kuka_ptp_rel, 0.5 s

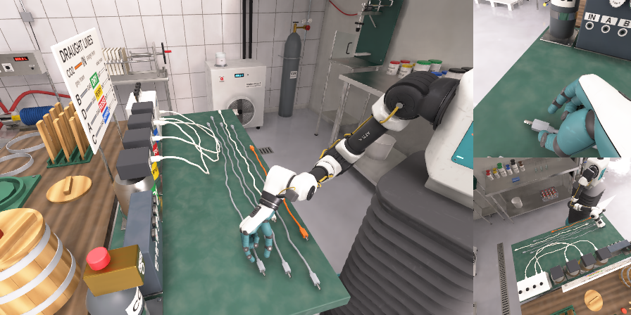R joints -9 28 120 29 -59 45, 440 -265 841, 18 50 -85, 94 -34 0, 16, tips 15 25 124, 15 69 125, 6 44 74, -9 40 66, -22 39 60. Torso joints 344. Base. Camera 728 23 1444, -49 -67 -56, -80 60 -1

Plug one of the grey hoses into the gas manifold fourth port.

PTP_REL {A1 0.45, A2 -3.22, A3 -3.37, A4 -0.42, A5 1.74, A6 -3.86}
GRIP(15.7)
